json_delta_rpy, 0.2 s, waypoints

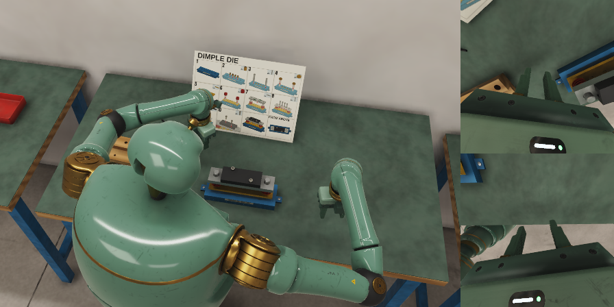R 405 -342 171, 0 0 -100, 51 -86 0, 49. L 492 171 117, 0 -1 -100, -44 -90 1, 26. Base. Camera -340 -391 1352, 54 29 -79, 48 -88 0

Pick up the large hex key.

{"right": {"position": {"x": -0.1, "y": 0.1, "z": 0.1}}, "left": {"position": {"x": 13.6, "y": 36.3, "z": -13.5}, "rotation": {"roll": 0.2, "pitch": -0.4, "yaw": 16.0}}, "base": {"forward": 0.0, "left": 0.1, "turn_left": 0.0}}
